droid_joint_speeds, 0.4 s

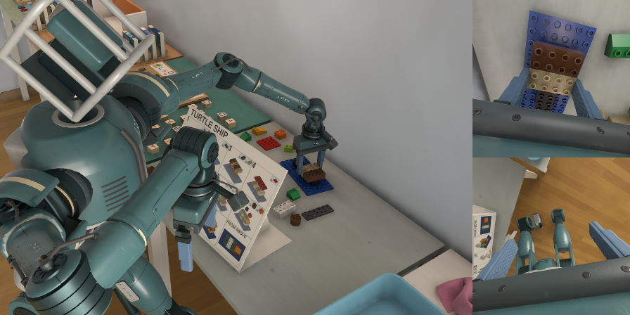R joints 116 41 -87 120 -62 97 -98, 328 -126 1111, 0 0 -100, 0 -100 0, 110. L joints 83 72 -113 60 -76 63 -64, 420 601 805, 1 0 -100, -76 -65 0, 63. Torso joints 387. Base. Camera 602 -789 1795, -24 79 -57, 95 30 1

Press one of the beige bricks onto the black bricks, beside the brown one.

[0.00, 0.01, 0.00, 0.00, 0.00, 0.00, 0.00, 0.00, 0.04, 0.03, 0.00, 0.05, -0.03, 0.02, 0.02, 0.55, -0.001, 0.000, 0.000, 0.000]
